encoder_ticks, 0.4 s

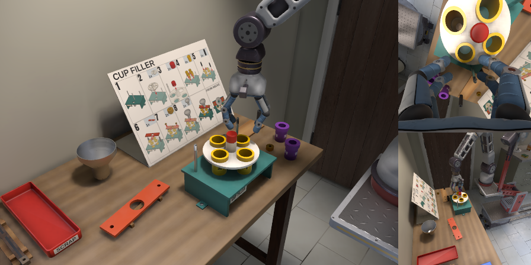R joints -22 13 122 4 45 -9, 684 172 171, -2 5 -100, 88 48 0, 51, tips 18 -33 147, 18 34 147, -18 33 146, -18 -33 146. Torso joints 374. Base. Camera 236 836 657, 57 -61 -55, -74 -68 -1
1798,2191,3440,2098,2563,1940,51,18,-33,147,18,34,147,-18,33,146,-18,-33,146,374,0,0,2048

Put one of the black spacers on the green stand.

1871,2232,3291,2132,2725,1621,52,18,-34,147,18,34,146,-18,33,146,-18,-33,146,374,0,0,2048
